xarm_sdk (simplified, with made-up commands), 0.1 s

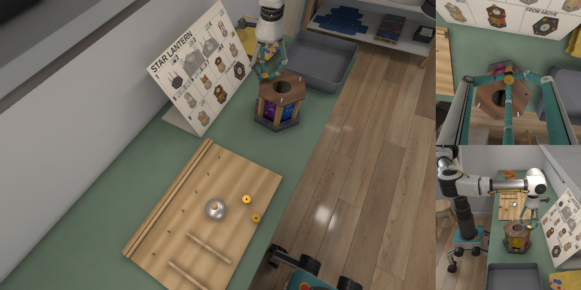R 524 -514 153, -1 1 -100, -38 -92 0, 19, tips 0 -15 199, 15 8 199, -13 8 199. Base. Camera 312 67 706, 33 -41 -85, -86 -51 -8
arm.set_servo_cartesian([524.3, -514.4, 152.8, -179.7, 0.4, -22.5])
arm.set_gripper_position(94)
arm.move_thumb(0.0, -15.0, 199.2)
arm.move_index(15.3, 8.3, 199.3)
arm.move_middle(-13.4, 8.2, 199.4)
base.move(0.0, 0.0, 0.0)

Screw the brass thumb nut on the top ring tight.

arm.set_servo_cartesian([524.8, -515.0, 152.1, -180.3, 0.1, -62.0])
arm.set_gripper_position(21)
arm.move_thumb(0.0, -4.6, 196.2)
arm.move_index(0.3, 0.6, 194.5)
arm.move_middle(0.2, -0.9, 194.4)
